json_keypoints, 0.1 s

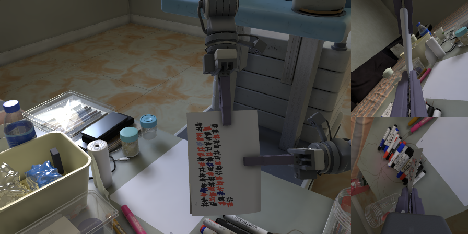R 672 140 215, 44 37 -82, -63 -52 -58, 4. L 683 205 145, 64 -77 0, -63 -52 -58, 2. Camera 1172 375 561, -69 -50 -53, -59 81 0
{"right": {"points": [619.4, 95.4, 313.2, 680.0, 145.9, 221.9, 664.7, 133.4, 208.0]}, "left": {"points": [606.3, 297.1, 144.5, 676.2, 199.1, 138.5, 689.8, 210.5, 151.0]}}

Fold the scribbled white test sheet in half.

{"right": {"points": [619.4, 95.6, 313.5, 680.9, 146.8, 223.2, 663.8, 132.7, 207.6]}, "left": {"points": [606.2, 297.1, 144.5, 676.2, 199.1, 138.6, 689.7, 210.4, 151.0]}}
